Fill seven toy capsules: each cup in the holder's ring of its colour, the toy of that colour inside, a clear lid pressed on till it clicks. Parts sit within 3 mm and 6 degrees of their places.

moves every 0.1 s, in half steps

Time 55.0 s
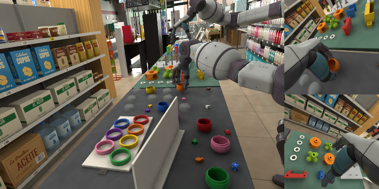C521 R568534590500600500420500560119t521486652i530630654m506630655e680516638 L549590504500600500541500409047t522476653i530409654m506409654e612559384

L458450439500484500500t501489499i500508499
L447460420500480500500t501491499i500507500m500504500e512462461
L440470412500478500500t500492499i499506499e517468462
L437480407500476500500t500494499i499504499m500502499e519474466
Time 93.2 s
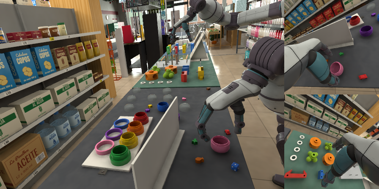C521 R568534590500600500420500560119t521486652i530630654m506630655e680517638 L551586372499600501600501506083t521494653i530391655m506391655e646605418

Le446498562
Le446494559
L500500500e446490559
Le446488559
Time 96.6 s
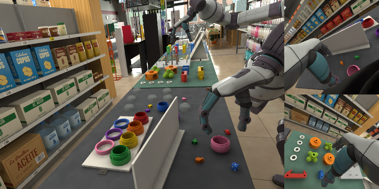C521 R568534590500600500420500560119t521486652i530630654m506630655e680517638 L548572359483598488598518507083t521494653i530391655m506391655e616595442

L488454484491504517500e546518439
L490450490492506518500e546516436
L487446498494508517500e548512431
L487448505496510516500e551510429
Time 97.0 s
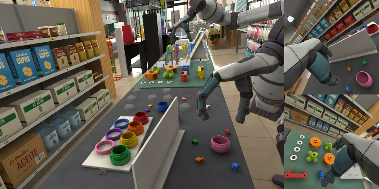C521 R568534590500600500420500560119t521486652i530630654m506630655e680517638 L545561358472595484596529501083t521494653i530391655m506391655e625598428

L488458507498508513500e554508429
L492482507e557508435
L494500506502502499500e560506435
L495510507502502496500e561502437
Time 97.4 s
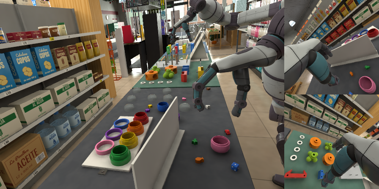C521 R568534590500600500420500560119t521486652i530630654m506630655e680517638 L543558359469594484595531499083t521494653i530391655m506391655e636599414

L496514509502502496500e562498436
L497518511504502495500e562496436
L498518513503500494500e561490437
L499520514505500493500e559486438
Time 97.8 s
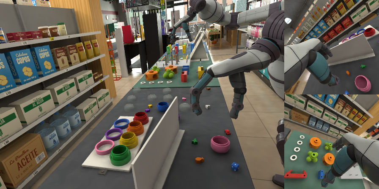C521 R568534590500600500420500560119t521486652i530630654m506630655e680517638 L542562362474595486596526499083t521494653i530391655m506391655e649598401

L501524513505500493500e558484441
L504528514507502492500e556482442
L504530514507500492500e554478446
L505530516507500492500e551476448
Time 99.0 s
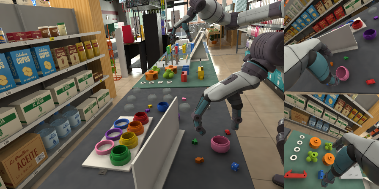C521 R568534590500600500420500560119t521486652i530630654m506630655e680517638 L548580370494600497600506503083t521494653i530391655m506391655e676583371

L511524507505498493500e521476476
L510522506505498493500e518480480
L509516504503498494500e515482482
L508514502504498495500e513486486
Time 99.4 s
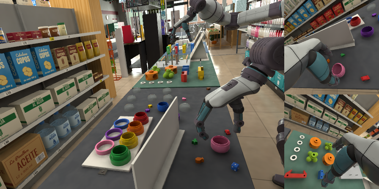C521 R568534590500600500420500560119t521486652i530630654m506630655e680517638 L550584371499600499600501505083t521494653i530391655m506391655e680578367

L506510503e510488490
L504508502502500499500e506492494
hold
hold
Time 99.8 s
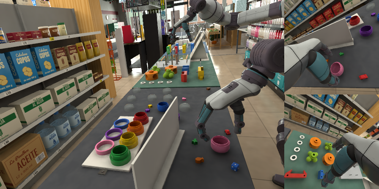C521 R568534590500600500420500560119t521486652i530630654m506630655e680517638 L551586372500600501600500505083t521494653i530391655m506391655e681577365

L499526503499498498500m500501500
L498550504498498497500t500497500i500504500m500504500
L498554504t500493500i500507500m500508500
L498534501t500490500i500510500m500510500
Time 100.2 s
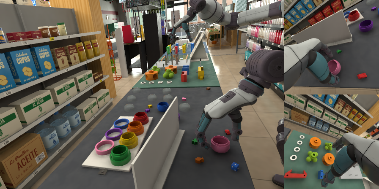C521 R568534590500600500420500560119t521486652i530630654m506630655e680517638 L551594372501600500600499506073t521490653i530395655m506397655e682578367

L501516502t500489500i500511500m500511500
Lt500490500i500511500m500505500
Lt500491500i500505500m500505500
Lt500498500i500504500m500504500
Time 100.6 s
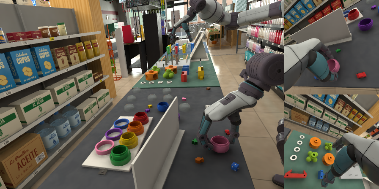C521 R568534590500600500420500560119t521486652i530630654m506630655e680517638 L551595372501600500600499506052t521478654i530406655m506405655e683579367

L499494498t500497500
L500484500500498500500t501493499i499508499m500502499
L500468507500492500500t501482497i499513498m500504499
L501454513500484500500t501480496i499514497m500505498
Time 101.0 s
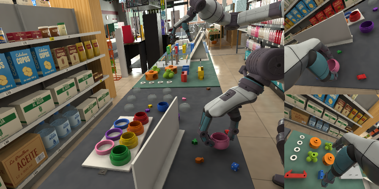C521 R568534590500600500420500560119t521486652i530630654m506630655e680517638 L551591373501600500600499510048t521476653i530408655m506408654e682578367

L497432523500478500500t501486497i500511498m500503499
L494414529500472500500t501488498m500505499
L484402537500472500500t501491499i500509499m500503500
L476400539499472498500t501493499i500507499
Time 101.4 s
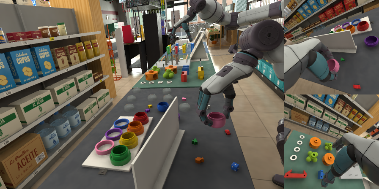C521 R568534590500600500420500560119t521486652i530630654m506630655e680517638 L549573379500600500596500528048t521477653i530409655m506409654e674576366

L462402543499476498500t501494499i500506499m500502500
L449408548500480500500t501496500i500505500m500501500
L434422550500486500500t501496500i500504500
L421434551499490498500t501497500i500503500
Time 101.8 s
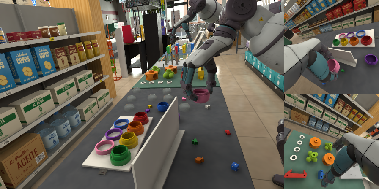C521 R568534590500600500420500560119t521486652i530630654m506630655e680516638 L538556389500600500592500540049t521479653i530409655m506409654e653567363

L410452548m501500500e400428491
L402466545500500500500t500497500e409428495
L396484540501504502500e421432499
L392494533501506502500t500498500i500502499m499500500
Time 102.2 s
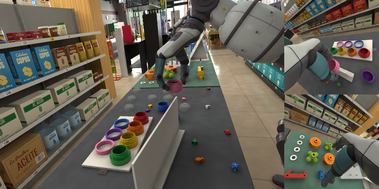C521 R568534590500600500420500560119t521486652i530630654m506630655e680517638 L518550397502600500591498540050t521479654i530409655m506409655e634552362

L389506525501510502500
L388514518501514502500
L388520510502518503500t501495500i500503500
L388524502500522504500t501493499i500504499m500501499
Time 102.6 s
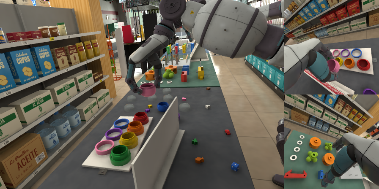C521 R568534590500600500420500560119t521486652i530630654m506630655e680517638 L496553401503600500595497531050t521479654i530408655m505409655e620537364

L389532492500524504500
L395534487502526503500t500495499i499504499
L420530486503522505500t500495499i499505500e468446509
L446524490503516505500t500493499i500506500m501502500e478456506
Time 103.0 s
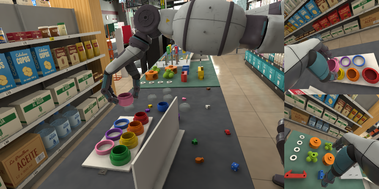C521 R568534590500600500420500560119t521486652i530630654m506630655e680516638 L477559398503600499599497516049t521478653i530408655m505409654e610521366

L461524493501514506500t501491499i500507499e486466504
L462522490500514504500t501492499
L462522490502514503500t501494499i500505499
L457530486501516502500m500501500e472544535
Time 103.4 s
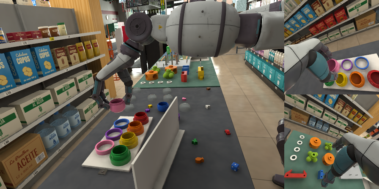C521 R569534590500600500420500560119t521486652i530630654m506630655e680516638 L470562395502600500600498507049t521478653i530409655m506409654e607517368

L451542480501518502500t501494500e466574552
L448550477501522502500e457584569
L449560476501526502500e454574580
L454574473498530501500i499504500e451550579
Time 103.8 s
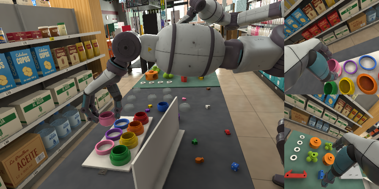C521 R568534590500600500420500560119t521486652i530630654m506630655e680517638 L460573391502600501600498491049t521478654i530409655m506409654e598531381

L463576475498530501500t501495500
L475570477497526502500t501496500i499503500
L487552482498520504500t500497499i500503499m499500500
L495536487498512501500
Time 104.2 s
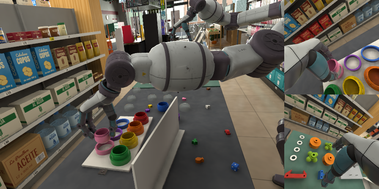C521 R568534590500600500420500560119t521486652i530630654m506630655e680517638 L455586387501600500596499474050t522479653i530409655m506409654e590535393

L499520494498506501500t500498499
Lt500497500
Lt501492500i500505500m501501500
Lt501490499i500506499m501502499
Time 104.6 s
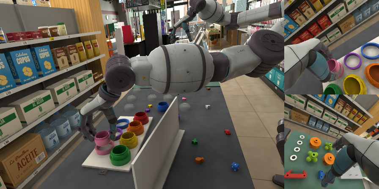C521 R568534590500600500420500560119t521486652i530630654m506630655e680517638 L455587386501600499596499472049t522478653i530408655m506409654e590535395

hold
L501502497t501494499i500505499
L502512496t500495499m500501500
L503522494501502502500t500496500i500504500
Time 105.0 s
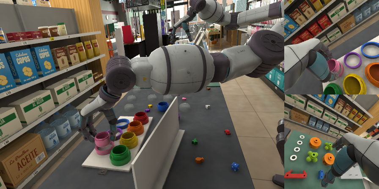C521 R568534590500600500420500560119t521486652i530630654m506630655e680517638 L455589386501600499596499472049t522478653i530409655m506409654e590535395

L502528496t500495500
L501524497t501494500
L501516502t501494499
L500508500t501496499
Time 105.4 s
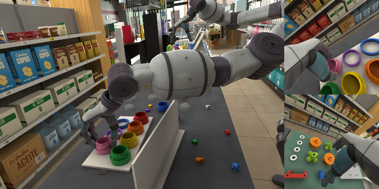C521 R568534590500600500420500560119t521486652i530630654m506630655e680517638 L456593385500600500596500471049t522478653i530408655m506409654e590537395

Li499504499
L500504500t500497500i499503499m500500501
hold
Lt500494499i500504499m500501500
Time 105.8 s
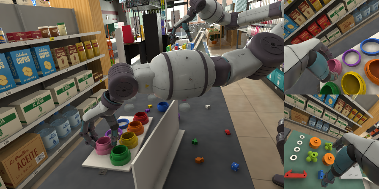C521 R569534590500600500420500560119t521486652i530630654m506630655e680517638 L456593385499600500596500471050t522479653i530409655m506409654e590537395

Lt501493500
L500504500501500497500t500497500i500502500
Lt500501500i499500500m500500501
Lt500501500i500499500m500499500
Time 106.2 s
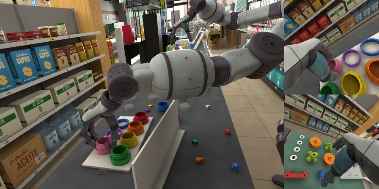C521 R568534590500600500420500560119t521486652i530630654m506630655e680517638 L455593385500600500596500471051t522480653i530408655m506409654e590536396

Lt500501500i500499500
L502502499t500501500i500499500m500498500
L500500500t500502500i500498500m500497501
L500492500t500505500i500494500m500492501
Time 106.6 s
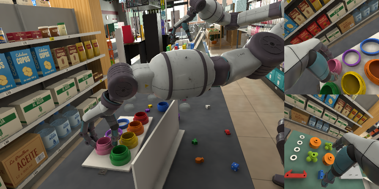C521 R568534590500600500420500560119t521486652i530630654m506630655e680517638 L456593385500600500596500471054t521481654i530406655m506408654e590536395

L500482500t500508500i500491500m500486501
L503466501499500498500t500510500i500489500m500486500
L506452506t500510500i500489500m500489500
L515438521t500506500
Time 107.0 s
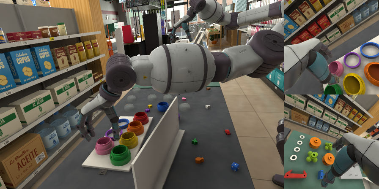C521 R568534590500600500420500560119t521486652i530630654m506630655e680517638 L456585386501600499596499472079t521492654i530393655m506392655e590535394

L529428541m500498500
L543434558e545510446
L553450568e546530460
L562466571e544546472
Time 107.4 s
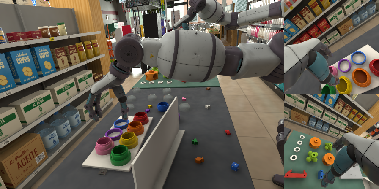C521 R569534590500600500420500560119t521486652i530630654m506630655e680516638 L465573398500600499596499472083t521494654i530391655m506391655e599537384

L569476571e548550475
L578480571e552544470
L590486568
L600492565
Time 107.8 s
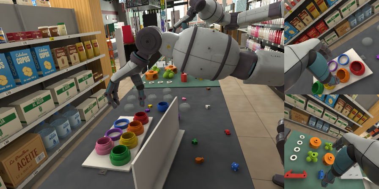C521 R568534590500600500420500560119t521486652i530630654m506630655e680517638 L482569412500600499596500472083t521494654i530391655m506391655e609547378

L607498558
L611504551
L612512542
L611522533
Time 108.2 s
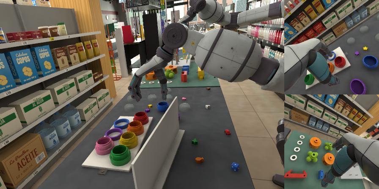C521 R568534590500600500420500560119t521486652i530630654m506630655e680517638 L504570422500600499596500472083t521494654i530391655m506391655e623557373

L604538523
L592550516
L567558508
L543560503
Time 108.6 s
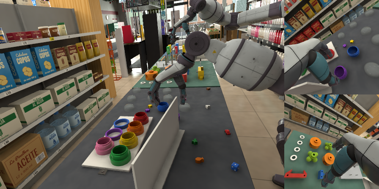C521 R569534590500600500420500560119t521486652i530630654m506630655e680517638 L521580424500600500596500471083t521494654i530391655m506391655e638569372

L519550501
L507536500
L501518502
hold
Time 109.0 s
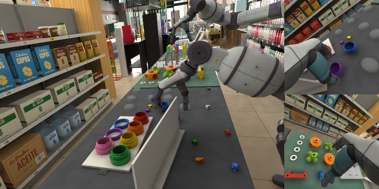C521 R568534590500600500420500560119t521486652i530630654m506630655e680517638 L523586425501600500596499471083t521494654i530391655m506391655e643573372

hold
hold
L499524498500498500500t500498500i500503500m500504500
L499546498501498502500t500494500i500507500m500507500
L500550500t500491500i500510500m500510500
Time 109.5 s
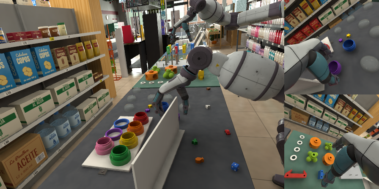C521 R568534590500600500420500560119t521486652i530630654m506630655e680517638 L522592425501600500596499472075t521491654i530396655m506396655e644574373

L500532500t500489500i500511500m500511500
L500516500t500490500i500511500m500511500
Lt500491500i500505500m500505500
Lt500502500i500501500m500501500
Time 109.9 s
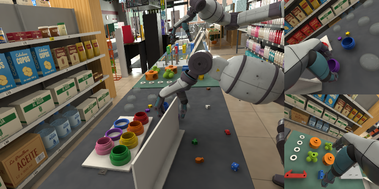C521 R568534590500600500420500560119t521486652i530630654m506630655e680517638 L522595425501600500596499472052t521479654i530406655m506406655e646576374

Lt500495499i500505499m500503499
L500494500t501485497i500513498m500508498
L500484500t502475495i500518497m500510498
L496468500t502479496i500515497
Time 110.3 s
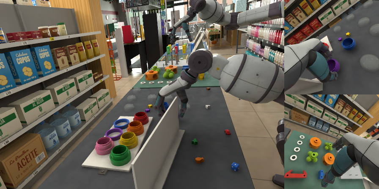C521 R568534590500600500420500560119t521486652i530630654m506630655e680517638 L522593425500600500596500472047t521477653i530410654m506410654e645576374

L486454504t501482497i500513498
L463442508t501487498i499510498m500505499
L437440511t501490499i499508499m500504499
L413450509t501493499i499505499m500503499
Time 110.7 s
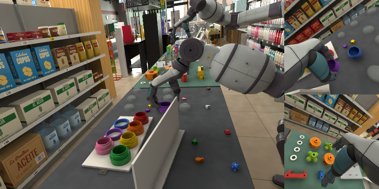C521 R569534590500600500420500560119t521486652i530630654m506630655e680517638 L513582426501600500596499472047t521478653i530410654m505410654e636569373

L398462504t501495500i500504500m500502500
L390474494t500497500i500503500m500501500
L390482485t500497500i500502500e421452527
L393492474t500498500e428458532
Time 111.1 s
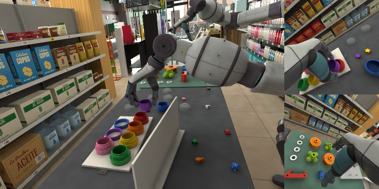C521 R568534590500600500420500560119t521486652i530630654m506630655e680517638 L492577425502600500596498472049t521480653i530410655m505410654e618558377

L394496464m501501500e434462534
L398502451t500498500i500502500
L404508442t500498500i500501500
L416516438
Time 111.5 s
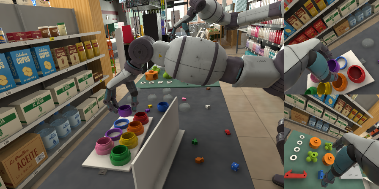C521 R568534590500600500420500560119t521486652i530630654m506630655e680517638 L471577415502600500596498472050t521480653i530409655m506410655e604549384

L428526440t500498500
L446536450
L464540465
L480538482
